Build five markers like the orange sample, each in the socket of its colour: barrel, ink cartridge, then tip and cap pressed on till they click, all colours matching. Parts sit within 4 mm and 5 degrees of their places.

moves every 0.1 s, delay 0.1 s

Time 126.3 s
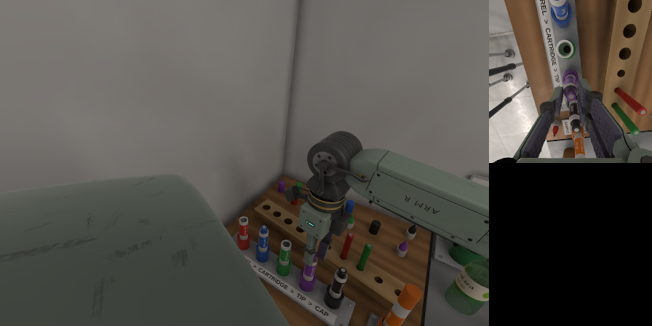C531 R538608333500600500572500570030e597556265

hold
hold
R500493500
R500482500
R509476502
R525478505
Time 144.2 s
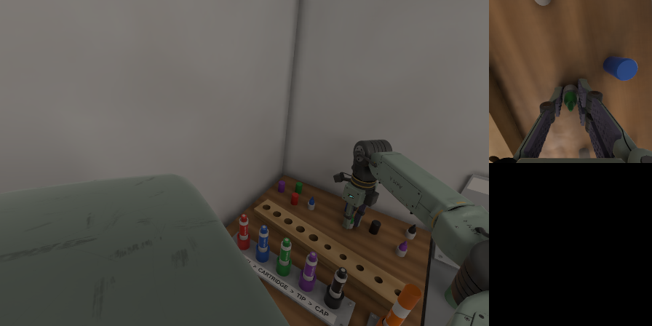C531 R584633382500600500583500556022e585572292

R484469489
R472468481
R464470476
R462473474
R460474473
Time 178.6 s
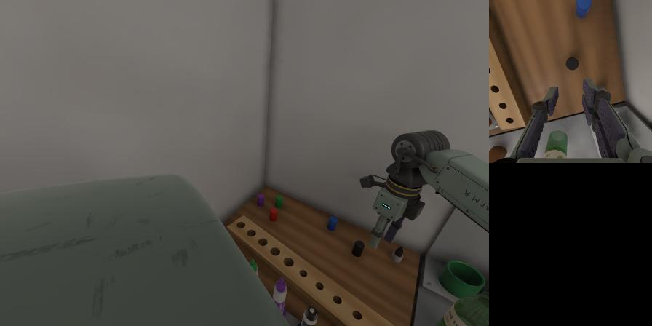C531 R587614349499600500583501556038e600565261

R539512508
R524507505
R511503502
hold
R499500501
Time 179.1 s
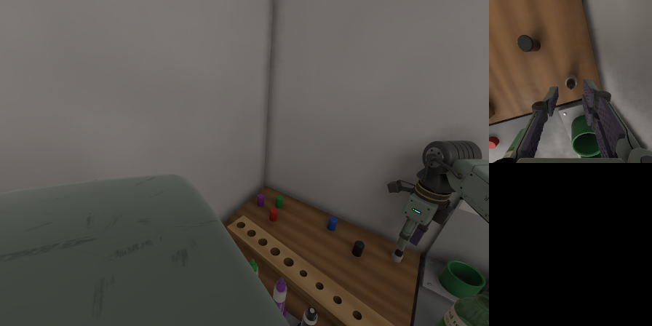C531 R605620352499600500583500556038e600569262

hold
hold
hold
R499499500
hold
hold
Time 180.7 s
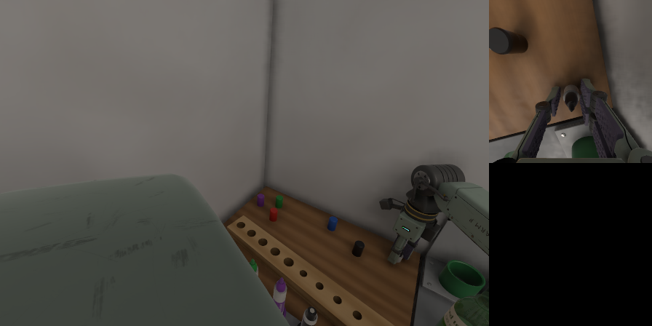C531 R605634352500600500583500556031e601575262

R500500500500500500482
hold
hold
hold
hold
hold
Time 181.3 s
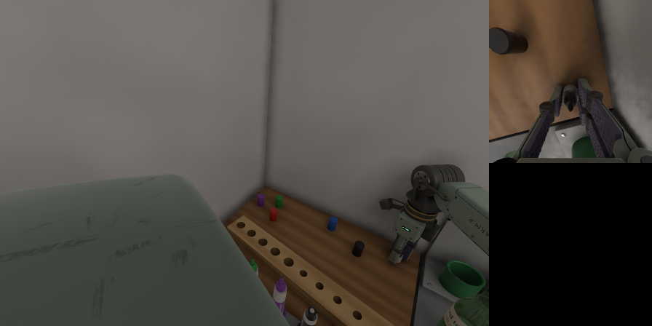C531 R605634352500600500583500556023e601575262

hold
hold
R498493499
R496482497
R487473490
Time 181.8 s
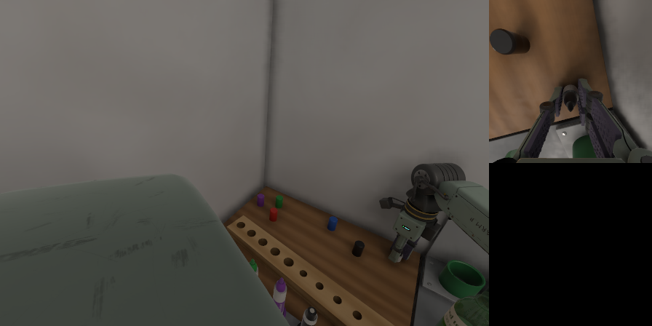C531 R604630352500600500583500556022e601574261

R472473481
R460475475e504489479
R458477472e503490482
R456477471e502489482
R456477471
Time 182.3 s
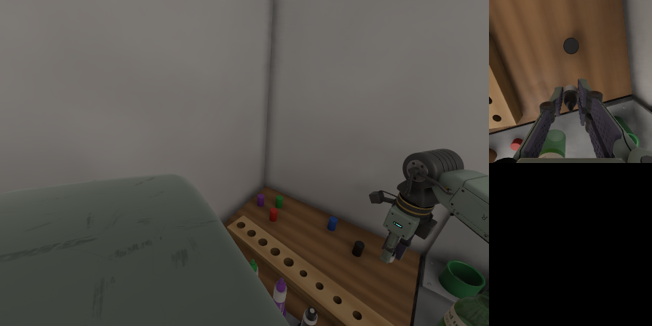C531 R587618341501600501583499556022e603568253

R456478472
R456478472
R457478471
R456477471
R457477472
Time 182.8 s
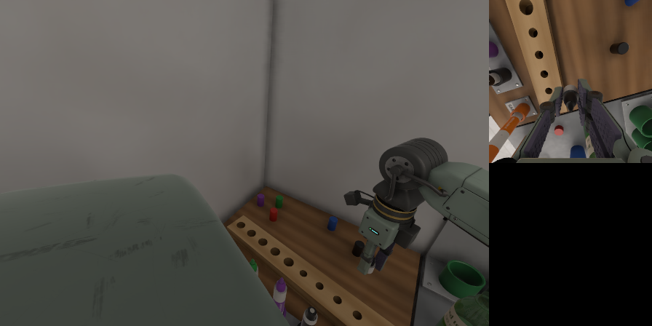C531 R564606325501600501583499556022e602560245

R457478472
R456478472
R456478472
R457484472
R458496473
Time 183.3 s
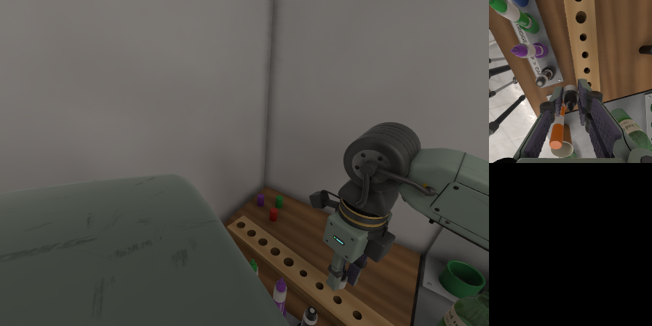C531 R541594311501600501583499556022e600550243

R467510479e497496509
R483522490
R495522498
R499512500
hold
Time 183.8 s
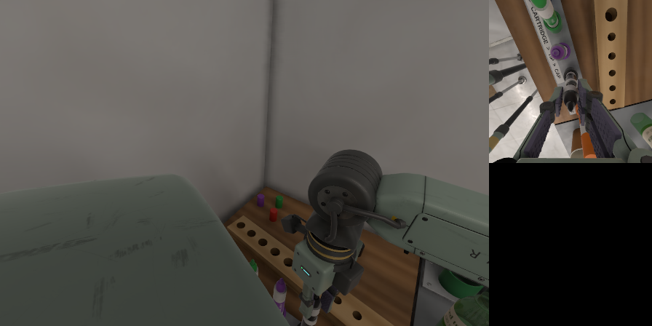C531 R530602304500600500583500556022e599549246

hold
hold
R500503501
R501507501
R501511501
R501514501
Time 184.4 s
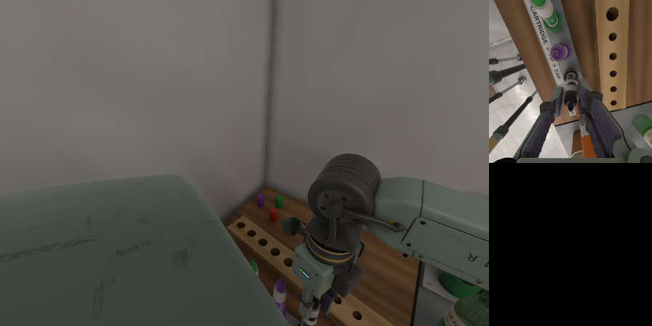C531 R530603304500600500583500556022e599550246

R500515500
R500514500
R500513500
R500515500500500500500
R500515500
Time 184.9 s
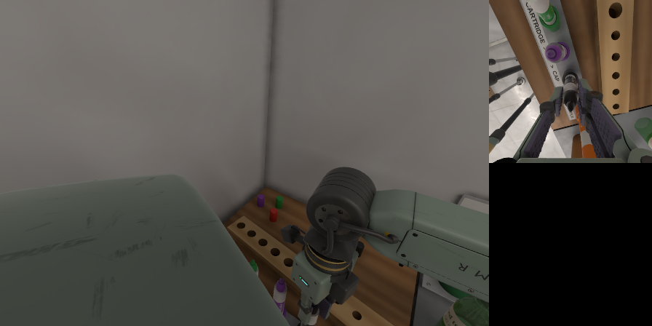C531 R530607304500600500583500556022e600551247

hold
R500504501
R500499501
R500498501
hold
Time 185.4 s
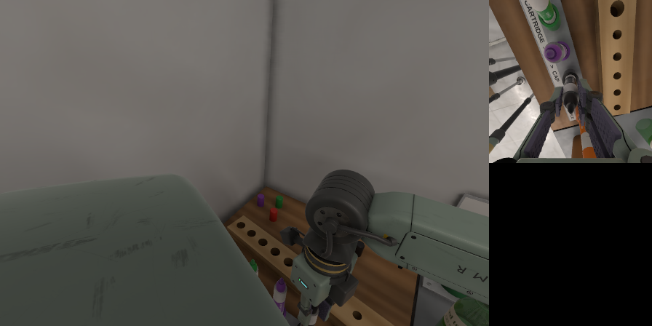C531 R530608304500600500583500556022e599551247

hold
hold
R500499500501500500517
hold
hold
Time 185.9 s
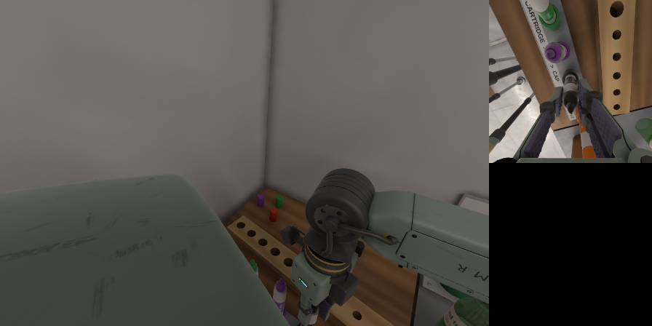C531 R530608304500600500583500556026e599551246

hold
hold
hold
R500498500
R500488500
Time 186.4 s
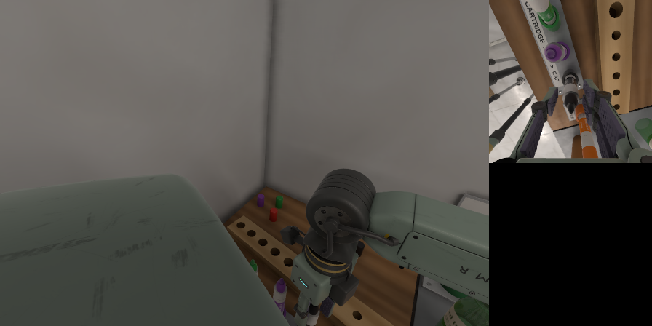C531 R530607304500600500583500556039e599551246

R500474501
R502460503
R506455507
R518469520
R530490532
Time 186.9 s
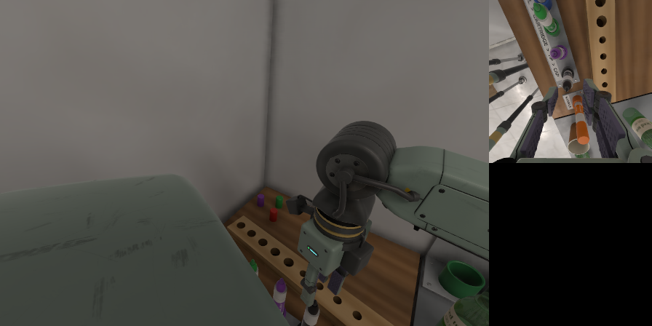C531 R534590308500600501583499556039e597545246

R536510538
R536522538
R535527537e505521514
R534527537
R535527538
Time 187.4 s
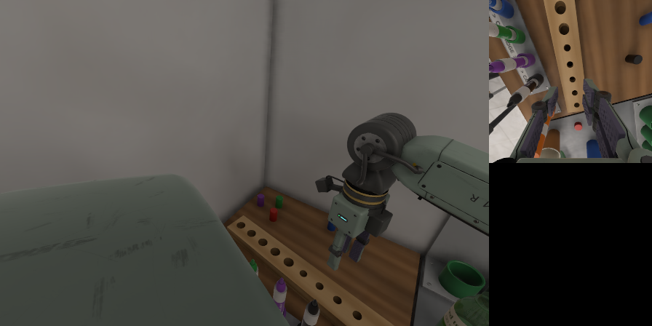C531 R550598325499600500583501556039e599552251

R535528538
R534528537
R534527537
R534527537
R534527536
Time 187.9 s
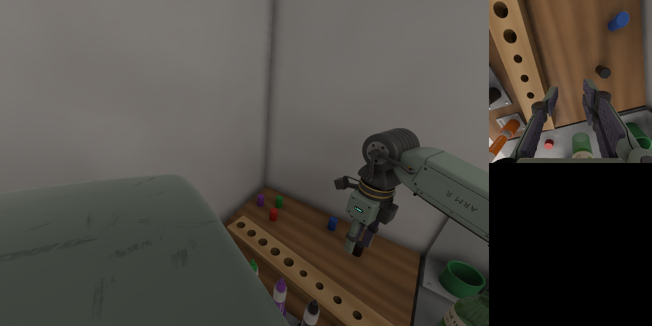C531 R568611345499600500583501556039e600561260

R529523531
R522518523
R512510513
hold
hold
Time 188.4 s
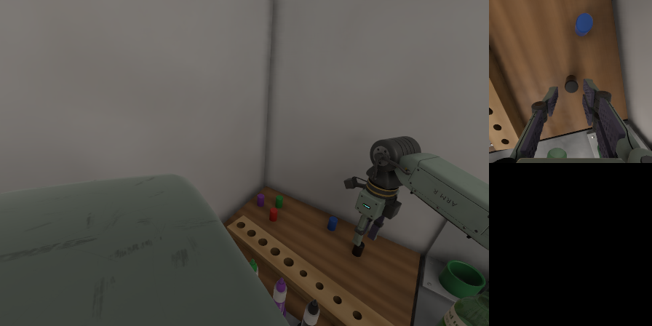C531 R580620357500600500583500556039e598566268

R500501500
hold
hold
hold
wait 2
R500510500
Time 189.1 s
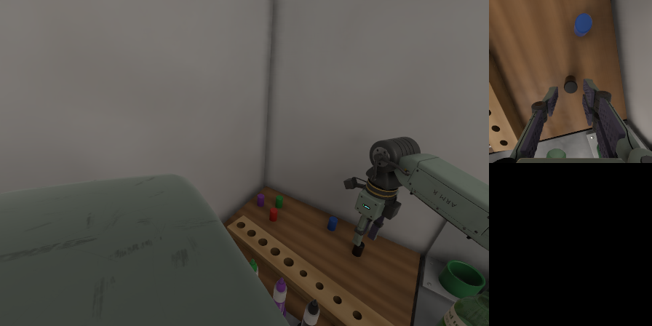C531 R580620357500600500583500556039e598567268

R500520500
R500526500
R500524500500500500493
R500518500
R500512500
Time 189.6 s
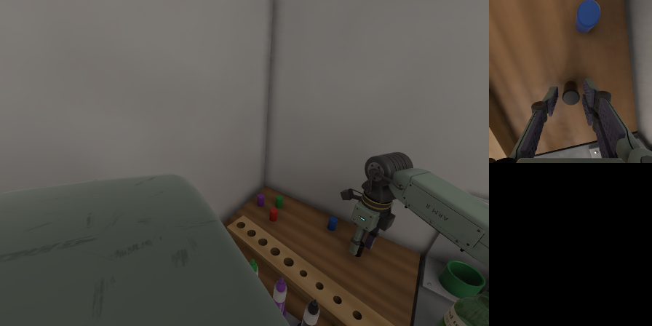C531 R580632357500600500583500556035e599572268

R500505500
hold
hold
R500500500500500500482
hold
hold
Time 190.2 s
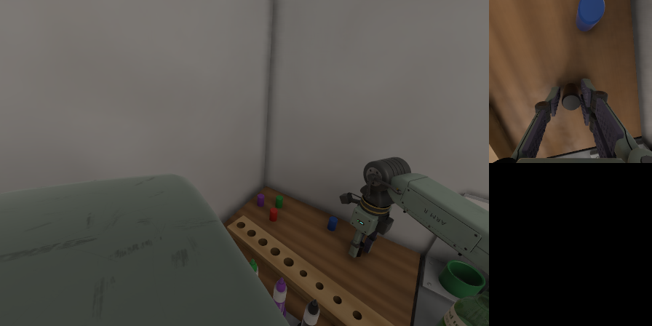C531 R580633357500600500583500556031e599573268

hold
hold
hold
hold
hold
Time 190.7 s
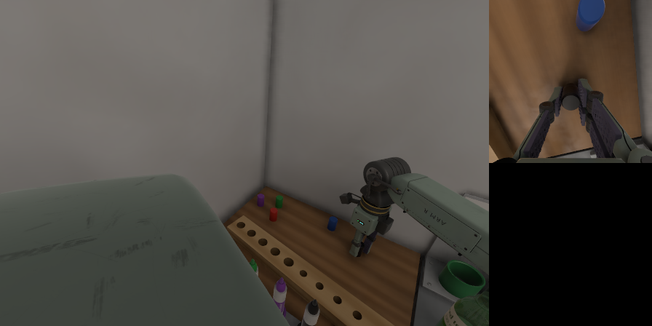C531 R580633357500600500583500556023e599573268

R499493499
R497481497
R490471489
R479467477
R471466468
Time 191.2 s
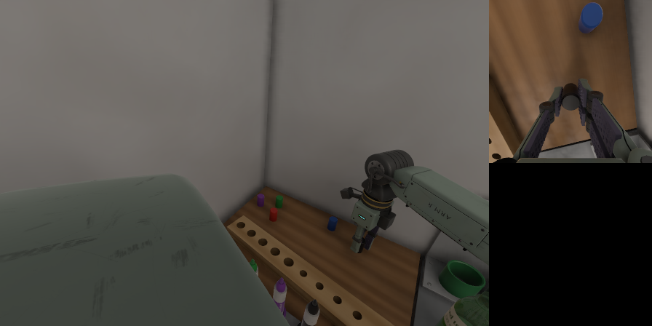C531 R576624353500600501583499556023e599567264

R469468465e503484481
R468468465e502486483
R468468465
R468468465
R468469465
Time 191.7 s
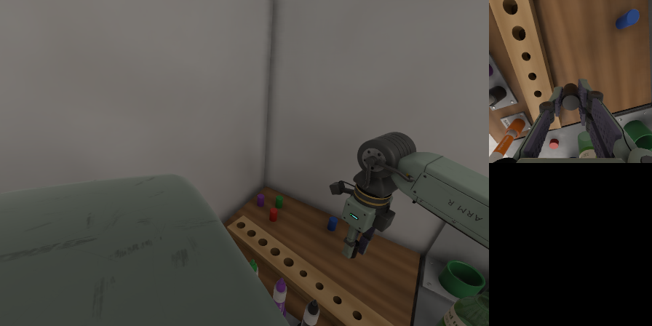C531 R561608337501600501583499556023e600560256

R467469464
R468468465
R467467465
R467468465
R467475464
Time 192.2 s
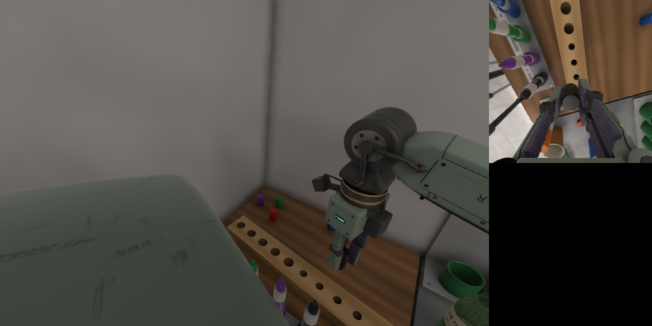C531 R544591319501600501583499556023e598549249

R467487464
R474503472
R487519486
R497522497
R500512500
